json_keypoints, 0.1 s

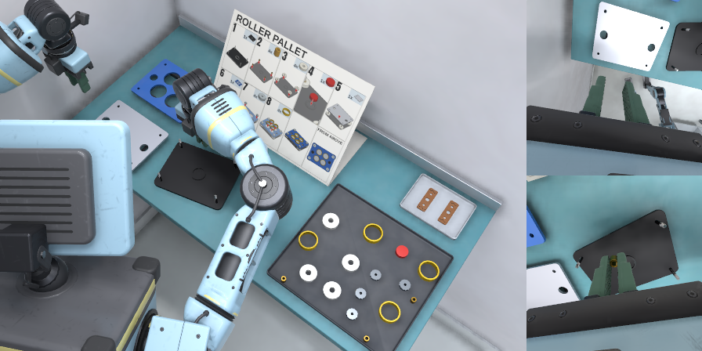R 617 -128 93, 0 1 -100, -45 -89 -1, 11. L 622 158 251, 1 0 -100, -44 -90 -1, 27. Base. Camera -94 -442 1231, 48 11 -87, 19 -98 -2
{"right": {"points": [617.1, -128.3, 212.8, 624.4, -113.8, 92.9, 610.5, -141.3, 92.7]}, "left": {"points": [621.7, 158.0, 371.2, 612.1, 137.6, 251.1, 632.8, 179.3, 251.3]}, "base": [0.0, 0.0, 0.000]}

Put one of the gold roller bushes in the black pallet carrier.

{"right": {"points": [624.2, -76.2, 210.9, 629.4, -67.3, 90.9, 620.3, -85.2, 90.8]}, "left": {"points": [621.4, 158.3, 371.6, 611.8, 137.8, 251.5, 632.5, 179.5, 251.7]}, "base": [0.1, 0.0, 0.000]}
